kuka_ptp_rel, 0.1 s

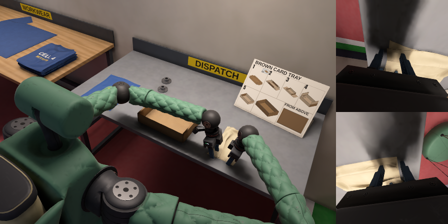R joints 78 72 -84 115 92 -76 -48, 672 -388 18, 3 22 -97, -100 0 -3, 44. L joints 78 4 -85 93 77 -82 -1, 666 -303 19, 2 -22 -98, 100 1 2, 45. Torso joints 557. Base. Camera -216 -585 1054, 64 41 -65, 55 -83 2

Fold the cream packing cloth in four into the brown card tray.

R: PTP_REL {A1 -0.12, A2 -0.02, A3 -0.03, A4 -0.03, A5 -0.09, A6 0.11, A7 -0.02}
L: PTP_REL {A1 -0.08, A2 -0.04, A3 -0.06, A4 -0.07, A5 -0.09, A6 0.07, A7 -0.02}
